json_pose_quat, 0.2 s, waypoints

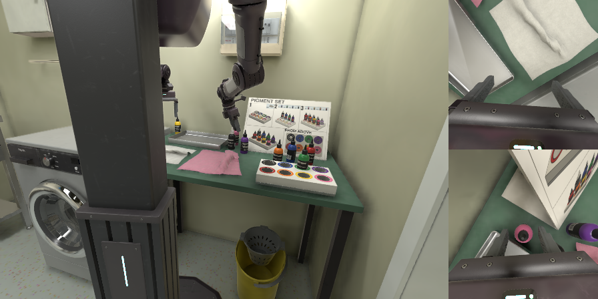R 628 -232 96, 13 -33 -93, -93 -38 0, 56. L 540 138 166, 0 0 -100, -58 82 0, 110. Base. Camera -476 -208 343, 95 3 -32, 5 -100 4
{"right": {"position": [0.628, -0.232, 0.096], "rotation": [0.101, 0.816, -0.548, 0.149], "gripper": 0.056}, "left": {"position": [0.540, 0.138, 0.166], "rotation": [0.000, -0.303, 0.953, -0.001], "gripper": 0.110}, "base": [0.000, 0.000, 0.000]}

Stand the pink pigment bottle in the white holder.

{"right": {"position": [0.628, -0.232, 0.064], "rotation": [0.100, 0.817, -0.547, 0.150]}, "left": {"rotation": [0.001, -0.304, 0.953, 0.000]}, "base": [0.000, -0.001, 0.000]}
